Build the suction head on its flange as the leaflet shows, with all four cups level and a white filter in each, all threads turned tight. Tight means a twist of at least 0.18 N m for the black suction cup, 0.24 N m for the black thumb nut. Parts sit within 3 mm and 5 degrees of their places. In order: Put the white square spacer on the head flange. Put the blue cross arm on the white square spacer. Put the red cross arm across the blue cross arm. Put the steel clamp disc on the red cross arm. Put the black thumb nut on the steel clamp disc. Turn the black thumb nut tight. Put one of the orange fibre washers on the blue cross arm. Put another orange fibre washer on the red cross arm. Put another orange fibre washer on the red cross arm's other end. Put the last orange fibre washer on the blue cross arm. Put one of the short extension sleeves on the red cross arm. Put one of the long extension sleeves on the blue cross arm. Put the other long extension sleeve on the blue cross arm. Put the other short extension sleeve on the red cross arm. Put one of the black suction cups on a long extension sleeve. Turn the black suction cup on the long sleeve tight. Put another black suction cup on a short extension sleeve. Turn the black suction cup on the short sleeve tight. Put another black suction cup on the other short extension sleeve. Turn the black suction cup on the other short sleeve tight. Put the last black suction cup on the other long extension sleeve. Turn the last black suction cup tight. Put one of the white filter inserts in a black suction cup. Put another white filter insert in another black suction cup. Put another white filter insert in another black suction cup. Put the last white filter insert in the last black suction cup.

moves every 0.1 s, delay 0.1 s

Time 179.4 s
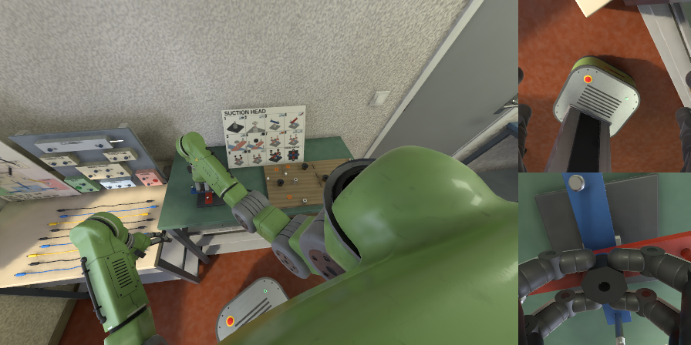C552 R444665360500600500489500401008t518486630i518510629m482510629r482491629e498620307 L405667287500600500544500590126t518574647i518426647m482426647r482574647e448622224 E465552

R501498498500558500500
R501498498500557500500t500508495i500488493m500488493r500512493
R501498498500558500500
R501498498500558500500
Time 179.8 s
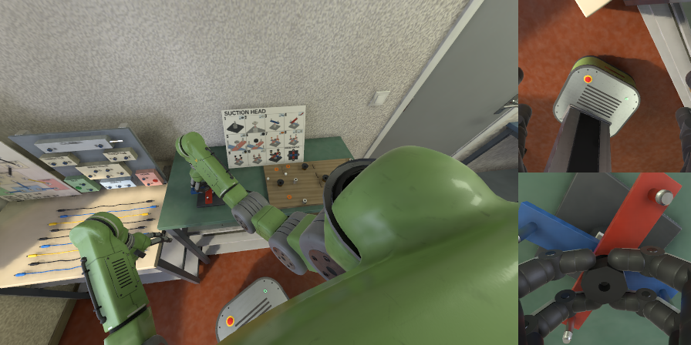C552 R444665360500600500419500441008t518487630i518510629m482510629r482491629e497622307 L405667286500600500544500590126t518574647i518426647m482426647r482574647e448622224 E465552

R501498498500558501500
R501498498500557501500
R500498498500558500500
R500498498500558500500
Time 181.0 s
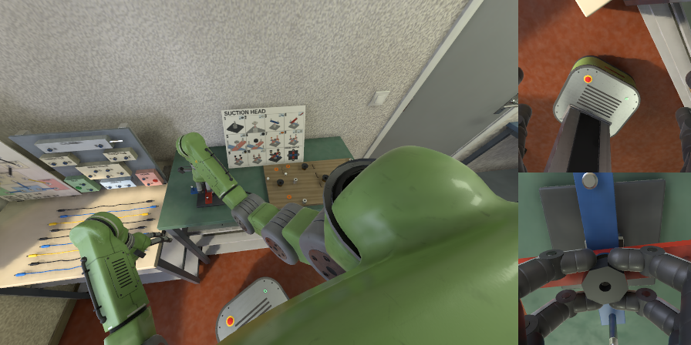C552 R444665360500600500492500600007t518487630i518510629m482510629r482492629e496627309 L405667287500600500544500590126t518574647i518426647m482426647r482574647e447622224 E465552

hold
hold
R500498499501497500500t500506496i500491495m500492495r500507495
R500498499501496500500t500498500i500502499m500502499r500496499
R500498499500496500500t500493501i500509501m500510501r500489501
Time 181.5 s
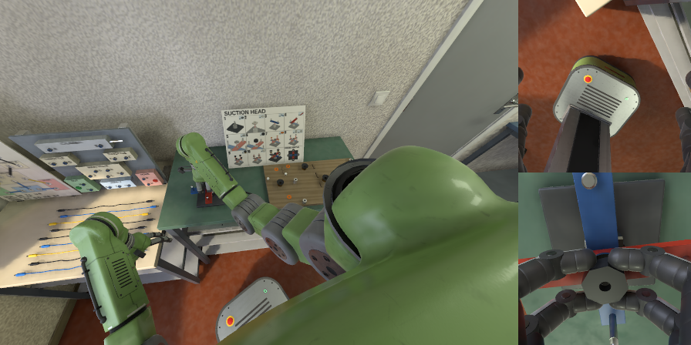C552 R444665360500600500491500600008t518487630i518511630m482510629r482491629e496627308 L405667287500600500544500590126t518574647i518426647m482426647r482574647e447622224 E465552

R500498498500494500500t500493501i500510501m500510501r500488501
R500498499500489500500t500494501i500509502m500510502r500489502
R500500499500473500500t500498500i500505501m500506501r500496501
R501500500500457500500i500501500m500502500
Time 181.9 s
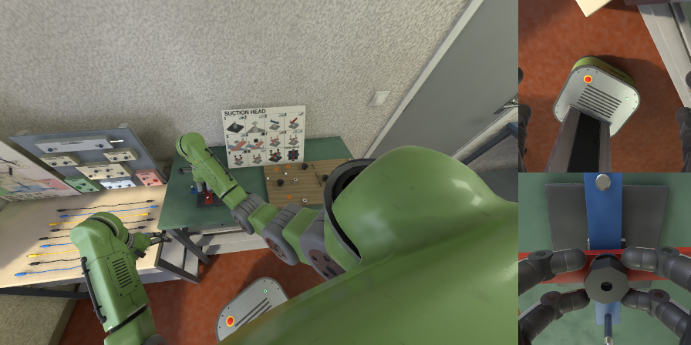C552 R444665360500600500478500598026t518479631i518521631m482521631r482479630e496627309 L405667287500600500544500590126t518574647i518426647m482426647r482574647e447622224 E465552

R502500499500448500500m500499500r500501500
R501499499500446500500i500499500
R501499499500446500500i500499500
R501499499500447500500
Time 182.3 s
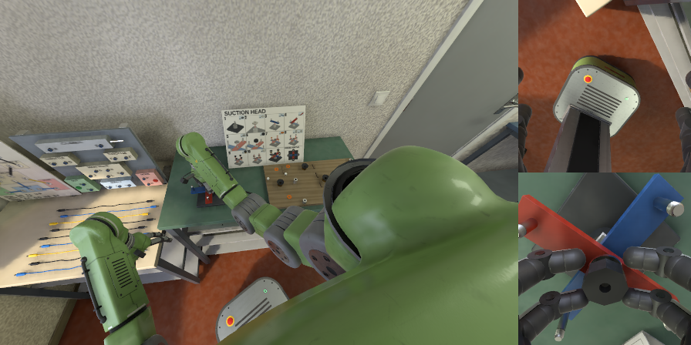C552 R444665360500600500418500558026t518479631i518521631m482521631r482479631e496626308 L405667287500600500544500590126t518574647i518426647m482426647r482574647e447622224 E465552

R501499500500447500500
R501500499500446500500
R501499499501447500500
R501499499501447500500
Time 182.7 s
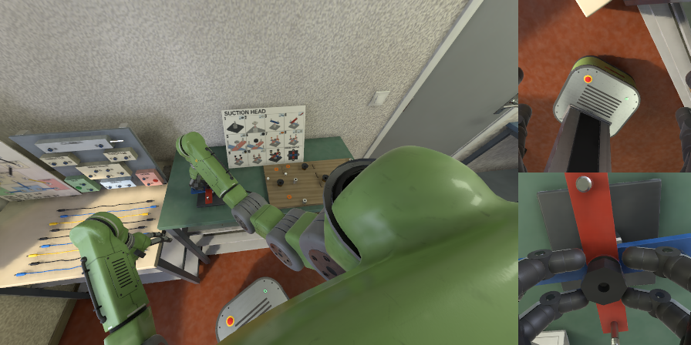C552 R444665360500600500401500485026t518479631i518521631m482521631r482479631e497624308 L405667287500600500544500590126t518574647i518426647m482426647r482574647e448622224 E465552

R501499499500447500500
R501499499500446500500
R501499499500446500500
R501499499500447500500
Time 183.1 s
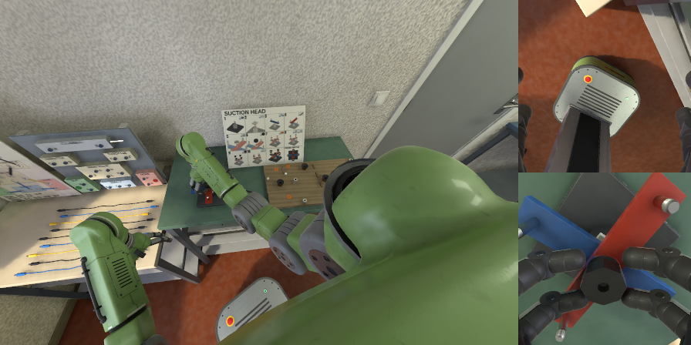C552 R444665360500600500439500421026t518479631i518521631m482521631r482479631e497622308 L405667287500600500544500590126t518574647i518426647m482426647r482574647e447622224 E465552

R501500499500447500500
R501499500500447500500
R501499500501446500500
R501499499501446500500
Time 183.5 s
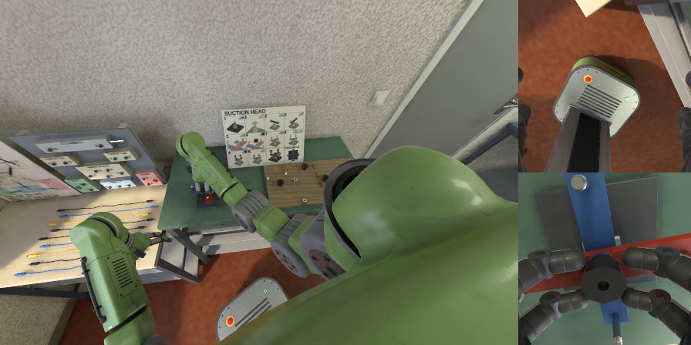C552 R444665360500600500511500401026t518479631i518521631m482521631r482479631e497620308 L405667287500600500544500590126t518574647i518426647m482426647r482574647e447622224 E465552

R500499499500446500500
R501499499500447500500
R501500499500447500500
R501499499500447500500
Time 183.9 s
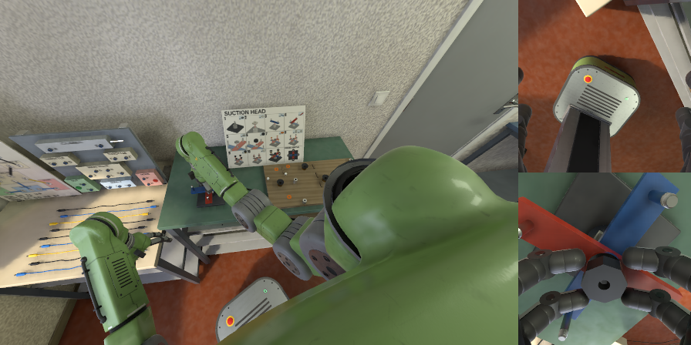C552 R444665360500600500577500437026t518479631i518521631m482521631r482479631e498618307 L405667287500600500544500590126t518574647i518426647m482426647r482574647e447622224 E465552

R501499499500447500500
R501499499500450500500
R501499499500468500500
R500499500500487500500
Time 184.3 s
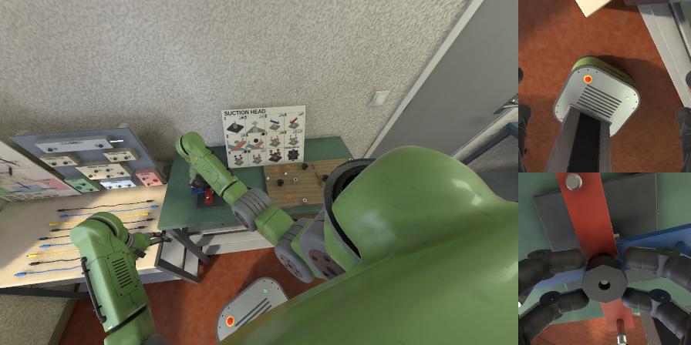C552 R444665360500600500600500503026t518479631i518521631m482521631r482479631e498615307 L405667287500600500544500590126t518574647i518426647m482426647r482574647e447622224 E465552

hold
R501499499
hold
R501499499
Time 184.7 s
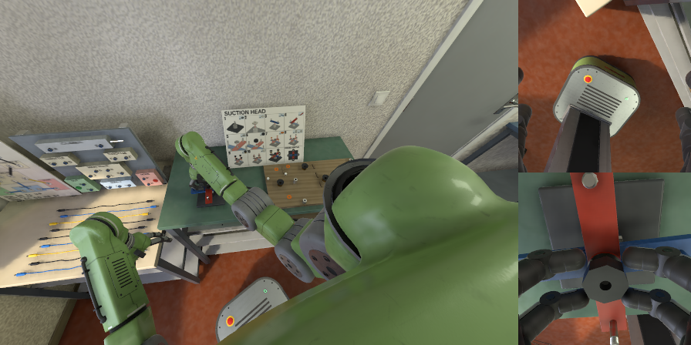C552 R444665360501600500600499508026t518479631i518521631m482521631r482479631e498614307 L405667287500600500544500590126t518574647i518426647m482426647r482574647e448622224 E465552

Rt500502500i500497500m500497500r500503500
R501499499500501501500t500505500i500495500m500495500r500505500
R501499499500503501500i500495500m500495500r500505500
R501500500500503500500t500504500i500495500m500495500r500505500
R501500500500503500500t500498500i500499500m500495500r500505500
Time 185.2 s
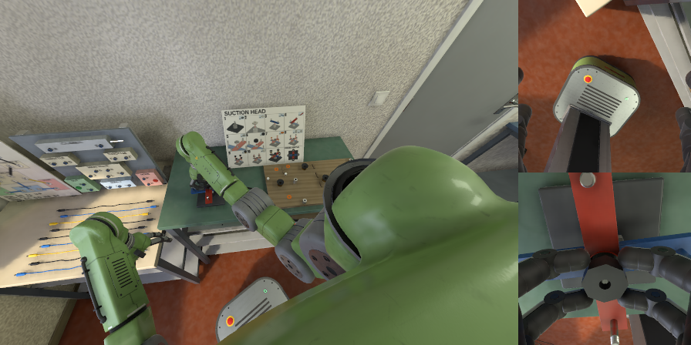C552 R444665360500600500600500506018t518483631i518517631m482517631r482483631e498614307 L405667287500600500544500590126t518574647i518426647m482426647r482574647e447622224 E465552

R501499499501503500500m500495500r500505500
R501499499501506500500m500495500r500505500
R500499499500524500500m500494500r500505500
R500500499500545500500m500494499r500506499
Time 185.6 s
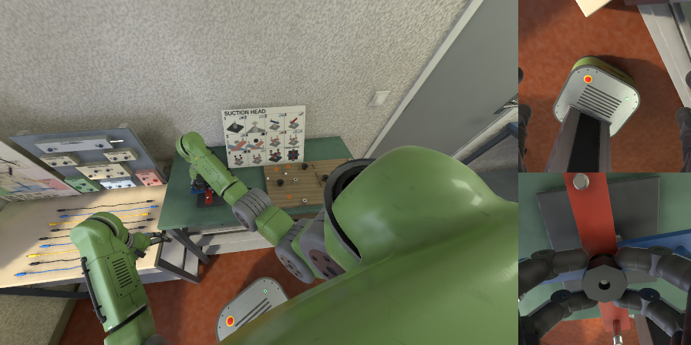C552 R444665360500600500600500501019t518481631i518516631m482512631r482488631e498615306 L405667287500600500544500590126t518574647i518426647m482426647r482574647e447622224 E465552

R501499500500556500500m500494499r500506499
R501499500500558500500t500502500i500498499m500498499r500501499
R501499501500558500500t500506498i500492496m500493495r500506496
R502500501500558500500t500510495i500487493m500488491r500511492
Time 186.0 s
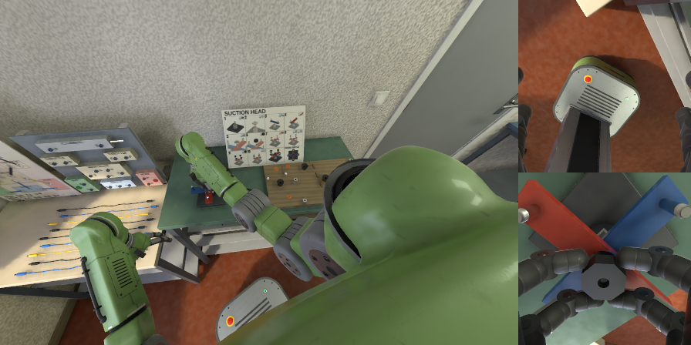C552 R444665360500600500576500435019t518481631i518516631m482509632r482492631e498618307 L405667287500600500544500590126t518574647i518426647m482426647r482574647e448622225 E465552

R502499501500558500500t500511494i500485491m500485489r500514490e499503502 Le499501501
R502498501500558500500i500487493m500486491r500512492
R502498500500558500500t500511495i500486493m500485492r500513492
R503498500501558500500
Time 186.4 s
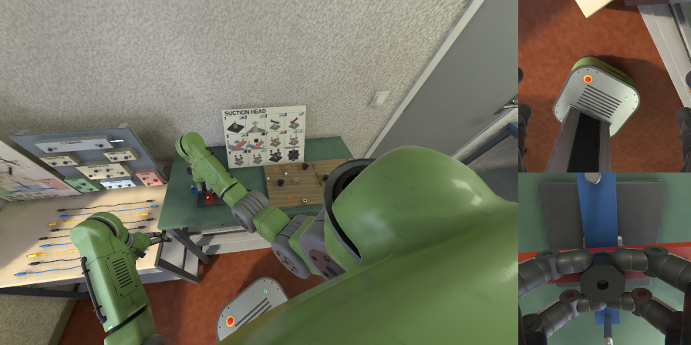C552 R444665360500600500504500400012t518485629i518513629m482506629r482495628e498619307 L406667287500600500544500590126t518574647i518426647m482426647r482574647e448622224 E465552

R503498499501558500500m500486491
R503498499500558501500r500513492
R503498498500558501500
R503498498500559501500
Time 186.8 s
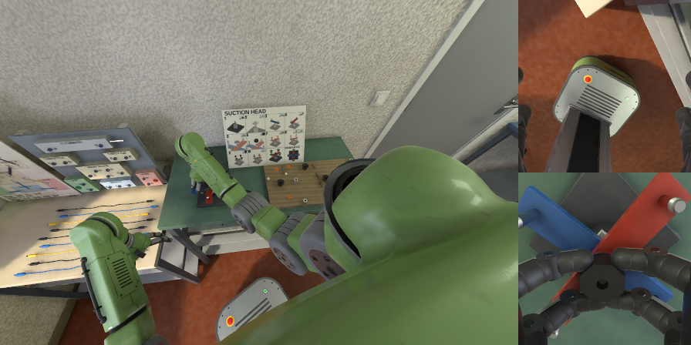C552 R444665360500600500429500430012t518485630i518512630m482506630r482495629e498622307 L406667286500600500544500590126t518574647i518426647m482426647r482574647e448622224 E465552

R503498497500558500500
R502498497500558500500
R502498496500558500500
R502498496501558501500
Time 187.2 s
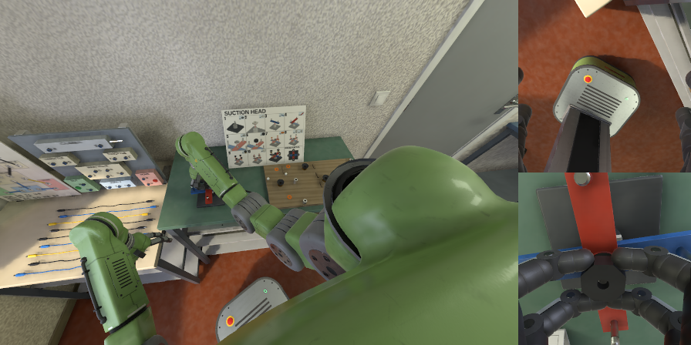C552 R444665360501600500400501505011t518485630i518513630m482507630r482495629e497624308 L406667286500600500544500590126t518574647i518426647m482426647r482574647e448622223 E465552

R501498496501558501500
R500498496500558500500
R500498496500558500500
R499498496500555500500
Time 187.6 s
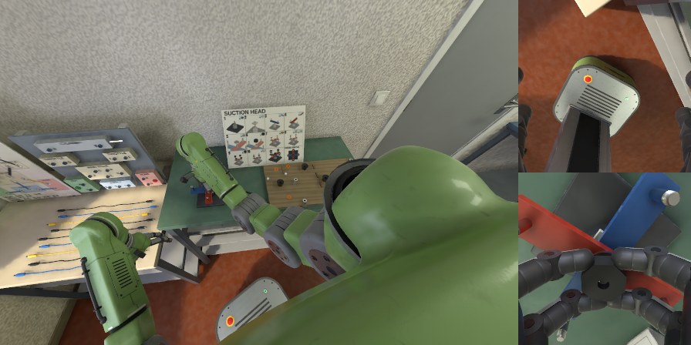C552 R444665360500600500436500577011t518485630i518513630m482507630r482495629e496626308 L405667286500600500544500590126t518574647i518426647m482426647r482574647e448622223 E465552

R499498497501540500500
R499498497501523500500
R498498497500509500500
hold
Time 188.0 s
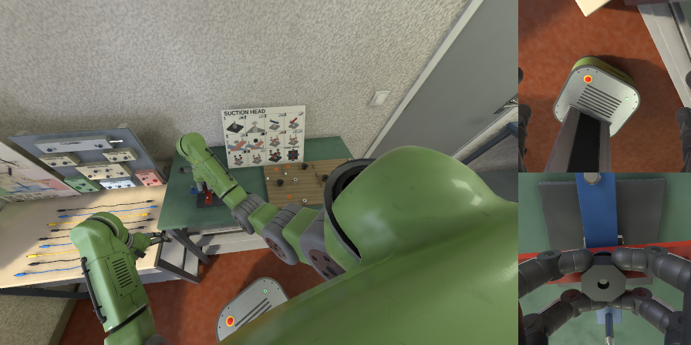C552 R444665360500600500490500599011t518485630i518513630m482507630r482495629e496627308 L405667287500600500544500590126t518574647i518426647m482426647r482574647e447622224 E465552

R498498497500500500500
hold
R500499498500500500500
hold
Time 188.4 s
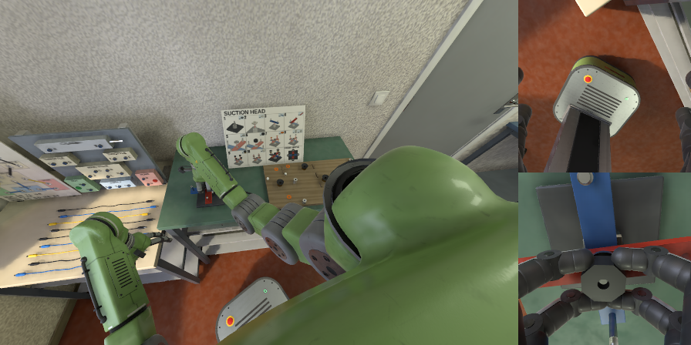C552 R444665360500600500493500600011t518485630i518513630m482507630r482495629e496627308 L405667287500600500544500590126t518574647i518426647m482426647r482574647e447622224 E465552

hold
hold
R499498498500498500500t500508495i500488494m500487492r500511493
R498498497500497500500t500504498i500495498m500494497r500505497
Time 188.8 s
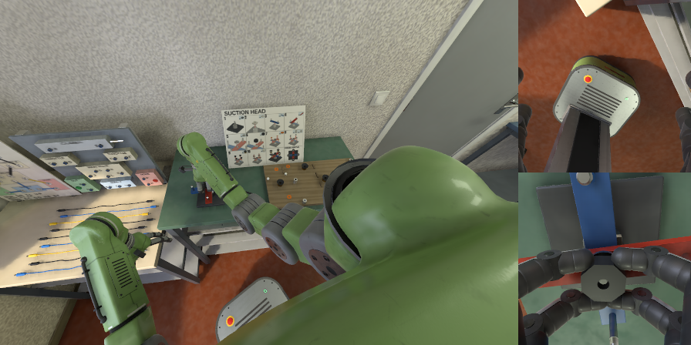C552 R444665361500600500493500600011t518485630i518513630m482507630r482495629e496627309 L405667287500600500544500590126t518574647i518426647m482426647r482574647e447622224 E465552

R498498497501496500500t500499500i500499500m500499500r500501500
R498498497501496500500t500499500i500501500m500501500r500499500
R498499498500494500500t500498500m500502500r500498500
R498499498500489500500t500498499i500501499m500502499r500498499
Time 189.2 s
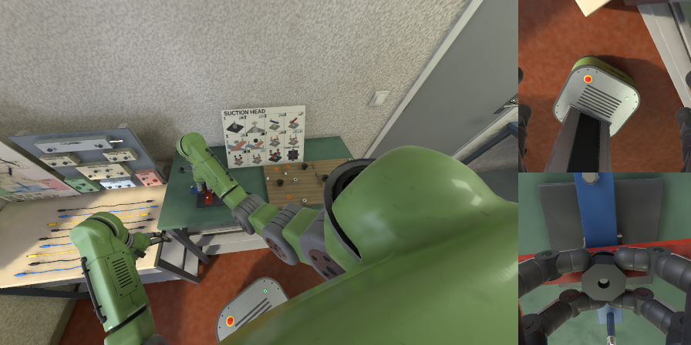C552 R444665360500600501488499599015t518484630i518515631m482508631r482494630e496627308 L405667287500600500544500590126t518574647i518426647m482426647r482574647e447622224 E465552

R498499498500473500500t500496499i500503499m500505499r500495499
R498499497500456500500t500492502i500508500m500513500r500485500
R499499498500447500500t500493501i500508500m500514500r500484500
R499499498500445499500t500499500i500504500m500512499r500485500
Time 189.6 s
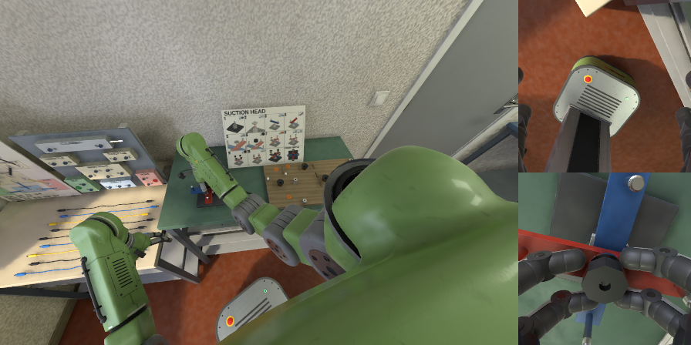C552 R444665360500600500447500585027t518477631i518520630m482517630r482484629e496626308 L405667287500600500544500590126t518574647i518426647m482426647r482574647e447622224 E465552

R501499499500446499500t500503499i500499500m500504500r500496501
R501499499500446500500m500499500r500502501
R501499500500447500500m500497501
R501499499500447500500
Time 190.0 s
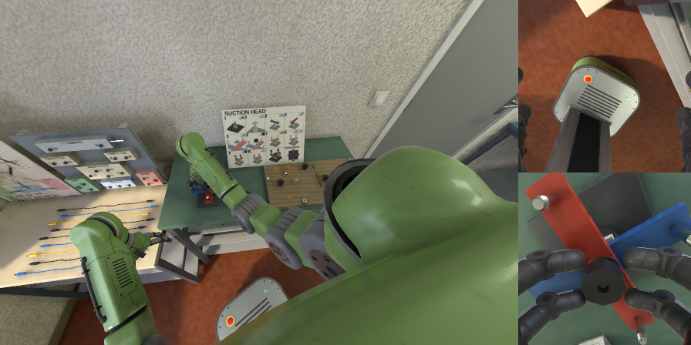C552 R444665360500600500403500523027t518479630i518521630m482523630r482478630e497625308 L405667287500600500544500590126t518574647i518426647m482426647r482574647e448622224 E465552

R501499499500447500500m500498500
R501499499500447500500
R501499499500446500500m500499500
R501499500500446500500
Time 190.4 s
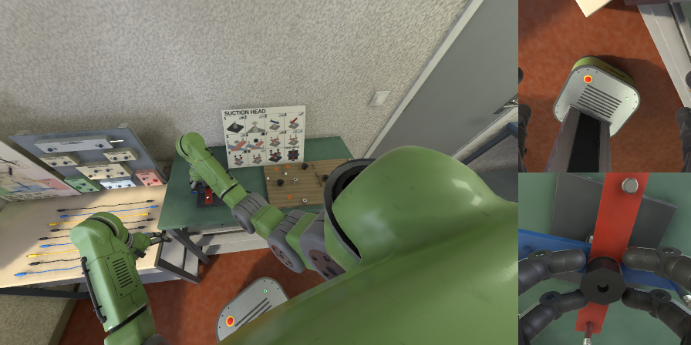C552 R444665360500600500414500450026t518479630i518521630m482521630r482479630e497623308 L405667287500600500544500590126t518574647i518426647m482426647r482574647e447622224 E465552

R501500499500446500500
R501499499500447500500
R501499499500447500500
R501499499500447500500
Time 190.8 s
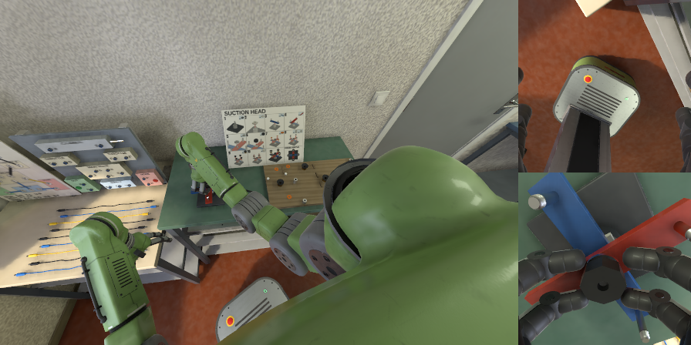C552 R444665360500600500473500404026t518479630i518521630m482520630r482479630e497621308 L405667287500600500544500590126t518574647i518426647m482426647r482574647e447622224 E465552

R501499499500446500500
R501499499500446500500
R501499499500446500500
R501499500500447501500
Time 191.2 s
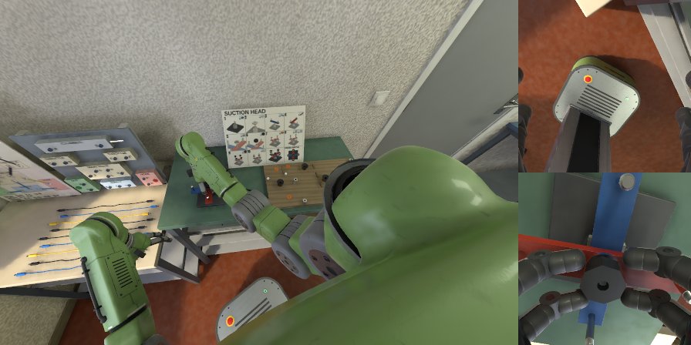C552 R444665360500600500548500412026t518479630i518521630m482520630r482479630e498619307 L405667287500600500544500590126t518574647i518426647m482426647r482574647e447622224 E465552

R501499500500447501500
R501499500501446500500
R500499499501446500500
R500500498500450500500
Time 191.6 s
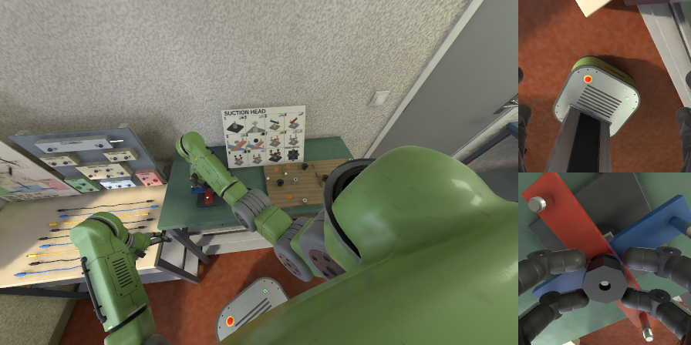C552 R444665360500600500596500471026t518479630i518521630m482520630r482479630e498616307 L405667287500600500544500590126t518574647i518426647m482426647r482574647e447622224 E465552

R501499499500468500500
hold
hold
hold
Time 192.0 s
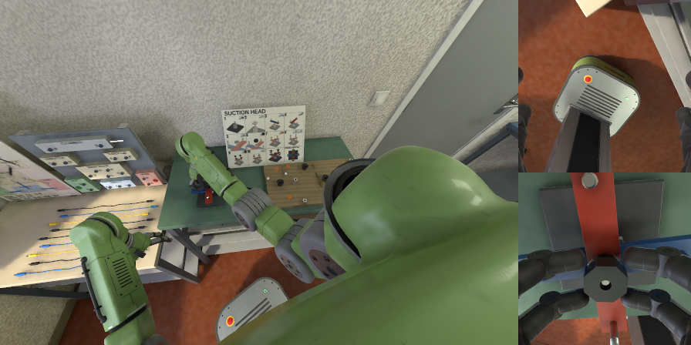C552 R444665360500600500600500508026t518479630i518521630m482520630r482479630e498615307 L405667287500600500544500590126t518574647i518426647m482426647r482574647e447622224 E465552

R501499499500501500500t500505500i500495500m500495500r500505500
R501499499500502500500
R501499499500503500500i500495500m500495500r500505500
R501500499500503500500t500503500i500495500m500495500r500505500
R500500499500503500500i500495500m500495500r500505500
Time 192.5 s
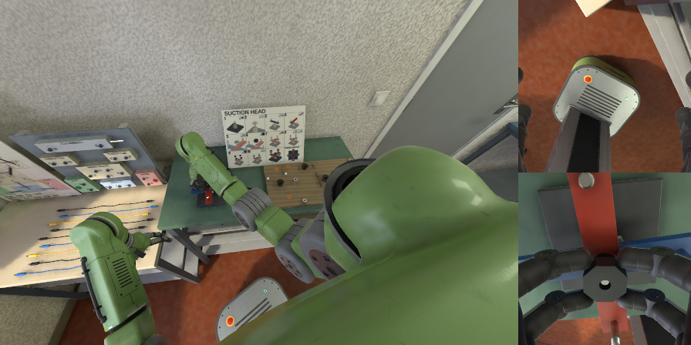C552 R444665360500600500600500506017t518484630i518516630m482516631r482484630e498615307 L405667287500600500544500590126t518574647i518426647m482426647r482574647e447622224 E465552

R500499499500507500500t500503500i500498500m500495500r500505500
R500499499500525500500t500498500i500501500m500499500r500505500
R501499499500544501500t500501499i500497498m500497498r500503498
R501500499500555500500t500505497i500490495m500491494r500507495
